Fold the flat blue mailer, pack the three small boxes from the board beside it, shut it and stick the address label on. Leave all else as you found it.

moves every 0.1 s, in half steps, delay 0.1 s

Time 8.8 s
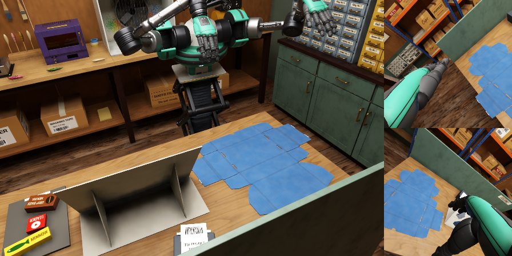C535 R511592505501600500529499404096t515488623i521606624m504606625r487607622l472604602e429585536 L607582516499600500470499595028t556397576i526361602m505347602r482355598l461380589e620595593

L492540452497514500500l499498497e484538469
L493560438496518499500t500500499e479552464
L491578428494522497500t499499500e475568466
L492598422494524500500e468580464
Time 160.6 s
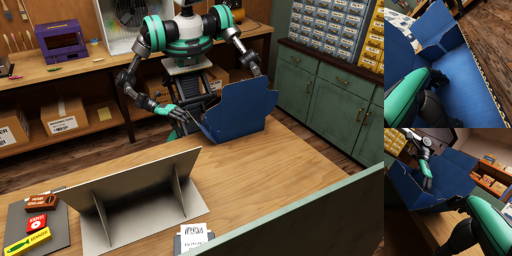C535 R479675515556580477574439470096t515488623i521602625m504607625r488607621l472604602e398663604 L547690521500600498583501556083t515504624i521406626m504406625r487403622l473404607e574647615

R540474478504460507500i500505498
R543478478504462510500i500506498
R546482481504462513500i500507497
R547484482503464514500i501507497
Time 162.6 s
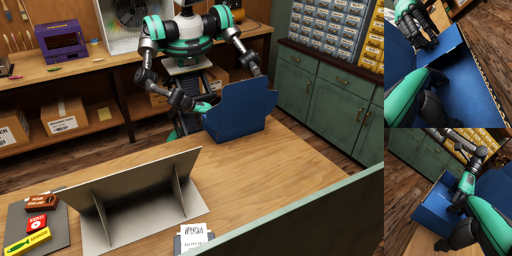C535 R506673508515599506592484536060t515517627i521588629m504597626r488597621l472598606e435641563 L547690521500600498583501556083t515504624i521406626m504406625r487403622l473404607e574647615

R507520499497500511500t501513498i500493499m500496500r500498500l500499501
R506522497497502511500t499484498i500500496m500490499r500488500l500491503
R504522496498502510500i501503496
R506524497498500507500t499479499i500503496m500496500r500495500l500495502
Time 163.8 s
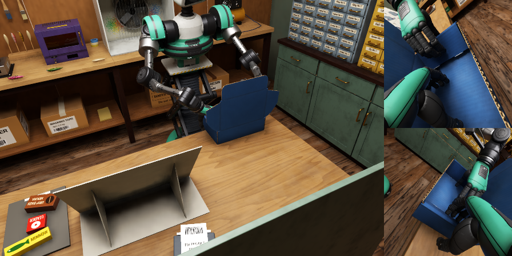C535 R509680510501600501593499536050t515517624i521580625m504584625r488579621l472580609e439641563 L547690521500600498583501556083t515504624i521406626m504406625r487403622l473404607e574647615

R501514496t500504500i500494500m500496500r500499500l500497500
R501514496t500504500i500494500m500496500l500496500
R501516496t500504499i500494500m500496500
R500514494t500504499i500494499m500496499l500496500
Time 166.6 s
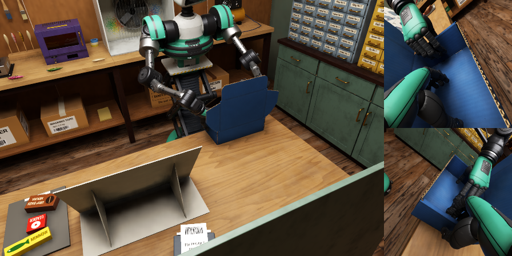C535 R509682508500600500593500536018t515537622i522570626m504571625r488571621l472566609e440640562 L547690521500600499583501556084t515503624i521404626m504404625r487403622l473404607e574647615

Rt502518492i499478493
Rt503520491i499478493r500498500l501497499
Rt503522491i499478493m501490497r500498500
Rt503522490r500498500
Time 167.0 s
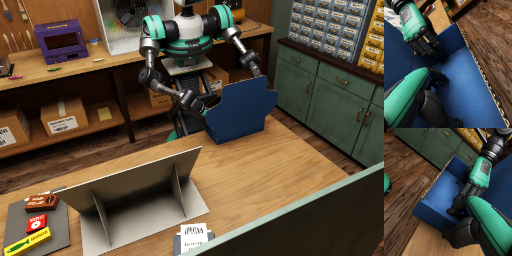C535 R509682508500600500593500536013t515538622i521566626m504567625r488568621l472564609e440640562 L547690521500600499583501556084t515503624i521404626m504404625r487403622l473404607e574647615

Rt503523490i499478493m500491497r500497500l500499500
Rt503523489i499479493m500491497l500499500
Rt503523488i499480493m500493498r500497500
R501496496t503525487i499479492m500492498r500497499l500499500
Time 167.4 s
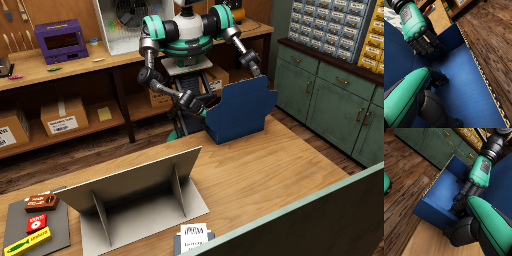C535 R508682507500600500594500535004t516542621i521561625m504562624r488564621l473563609e440640562 L547690521500600499583501556084t515503624i521404626m504405625r487403622l473404607e574647615

R503502497t504526486i499479491m500491497r500497499
R503504497t504527486i498478491l500499500
R503504497
hold
hold
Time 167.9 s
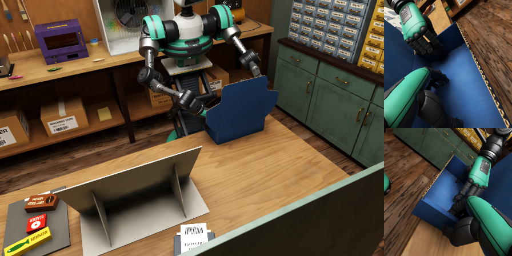C535 R508682508500600500594500535004t515542622i519560626m504561624r488562620l472562609e440640562 L547690521500600498583501556084t515503624i521404626m504404625r487403622l473404607e574647615

hold
Rt504525487i501480492r500499500l500499500 L506506509t500497501i500504500m500503501r500509500l500506502
Rt503521490i501482493m501494498r500500501 L504476510t500491501i500507500m500505500
Rt502518492i500484494m501495498 L500436511t501486501i500509500m501508500
Rt502516494i499486495 L494404514t501483500i500509500m500506500
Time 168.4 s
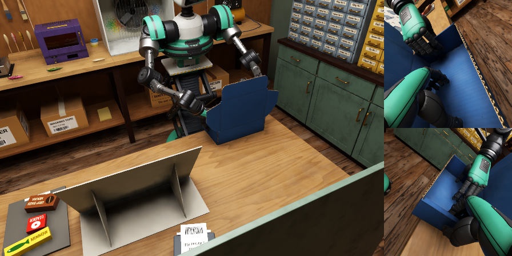C535 R509682507500600500593500536004t515541622i521559626m504561624r488562621l472562609e440640562 L547689522500600500583500556077t515499625i521408626m504407625r487410622l473411609e575647615

Rt501513495i500487496m500496499r500499500 L488410520499496501500t500504499i500499499m500501500l499498499
Ri500488496 L490448513499494501500t499504499i500501499m500504500r500502500l499498499
Rm500497499 Lt499504499l500501500
Rt501513495i499489496r500499500
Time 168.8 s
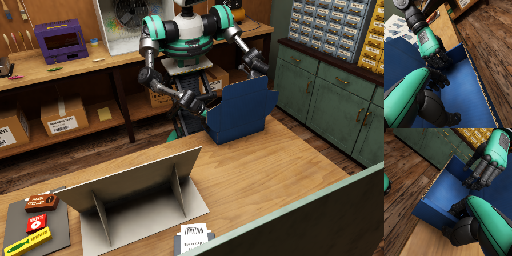C535 R509682507500600500594500535005t515540622i521559626m504561625r488562621l472561609e440640562 L545672525500600499582501558065t515493624i521414625m504413625r487413622l474415610e579645616

R500500500 L500500500500500500500t500499500l499496499
hold
hold
Ll499500500
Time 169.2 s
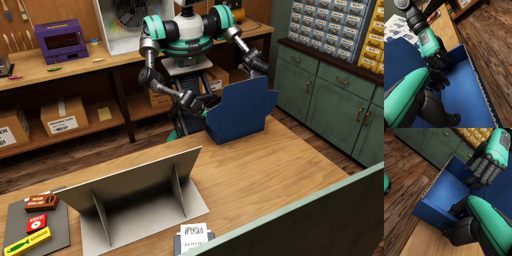C535 R509682507500600500594500535005t515540623i521559626m504561625r488562621l472561609e440640562 L545672525500600499582501558062t515492624i521415625m504415625r487414622l474415610e579645616

Ll499500500
L500500500
R499500501 L496480501499498501500i500500501l500500499
R496502504t502512495i499490496 L487454504494494503500
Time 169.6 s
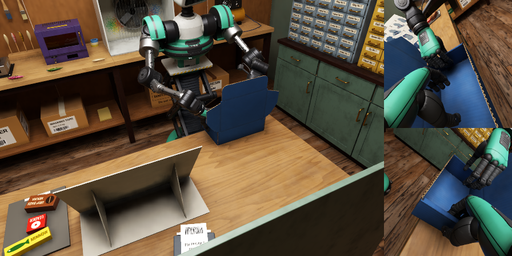C535 R509682507500600500594500535005t515540623i521559626m504561625r488562621l472561609e440640562 L545672525500600499582501558062t515492624i521415625m504415625r487414622l473416611e579645616

L479454510490486504500l501500500
L470476518487476507500l499494498
L466494522486468508500
L463500522484466510500
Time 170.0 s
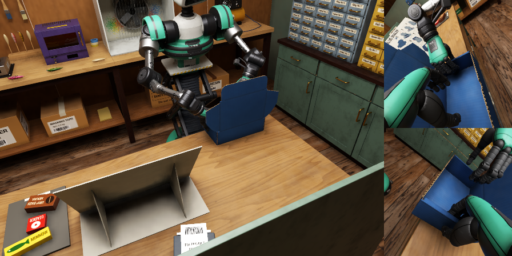C535 R508682507500600500594500535005t515540622i521560626m504561625r488562621l472561609e439641563 L540665527497600491573509567063t515492624i521415626m504415625r487414622l474416611e581650622

L463500522484468512500
L463500522484468512500
L464498521484468510500
L463498522484468510500
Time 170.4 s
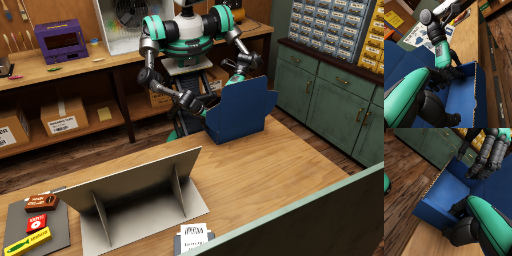C535 R508682507500600500594500535005t515540622i521560626m504561625r488562621l472561609e439641563 L532665531493597478554522581063t515492624i521415626m504415625r487414622l474416611e580658631

L461498521484468510500
L461500521484468510500
L461500521484468510500
L463500522484466510500
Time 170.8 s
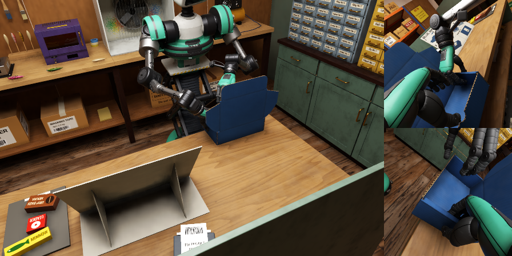C535 R508682507500600500594500535005t515540622i521560626m504561625r488562621l472561609e439640563 L526664534493594467535533588063t515492624i521415626m504415625r487414622l474416611e576664636

L463500522484466510500
L463500522486468508500
L473498515490476507500
hold
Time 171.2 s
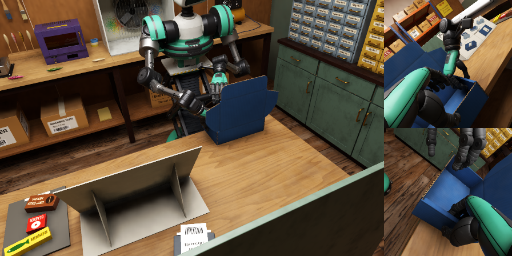C535 R508682507500600500594500535005t515540622i521560626m504561625r488562621l472561609e439641562 L517664539496589454509546588063t515492624i521415626m504415625r487414622l474416611e563673644

hold
hold
L485516481493502498500
Rt500508497i500491497m500498499r500499500 L467530463486502500500e494498491
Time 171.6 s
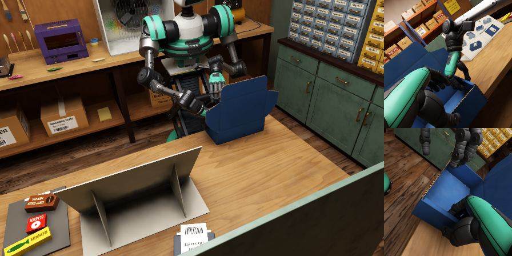C535 R508682507500600500594500535005t515540622i521559626m504561625r488561621l472561609e439641563 L516664539496588453506547588063t515492624i521415626m504415625r487414622l474416611e562674644

Rt500506498i500492498 L458538454482502501500e506492480
Rt500505498i500493498 L464536454482500501500e512486475
Rt500504499i500494498m500499500 L475534466487500501500e505492485
Rt500504499 L488532479493502501500
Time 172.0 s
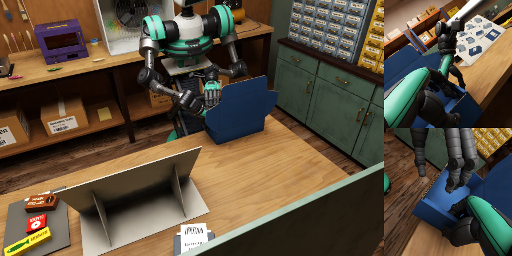C535 R508682507500600500594500535006t515539623i521559626m504560625r488561621l472561609e439640563 L509671529496582443506557582063t515492624i521415626m504415625r487414622l474416611e563672640

Rt500504499 L496532487
Ri500495499 L500530492
Rt500504499 L501518496
hold
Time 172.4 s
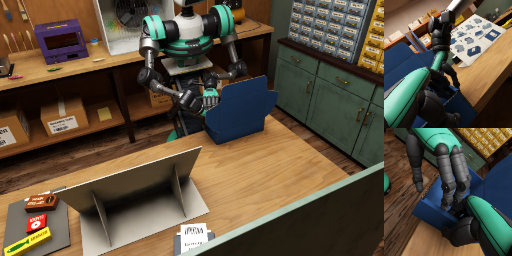C535 R508682507500600500594500535006t515539623i522559626m504561625r488561621l472561609e439640563 L508677527495581442507559581063t515492624i521415626m504415625r487414622l474416611e562672641

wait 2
Rt500503499 L500500500
hold
L500504500
L500508500
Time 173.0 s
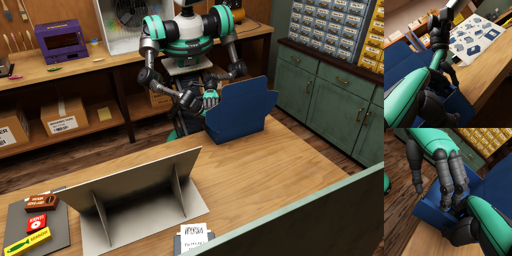C535 R508682507500600500594500535007t515538623i522559626m504561625r488561621l472561609e439640563 L508678526495581441507559581063t515492624i521415626m504415625r487414622l474416611e562672641

L500512500
L500516500
L500520500
R500500500 L500522500i500503500
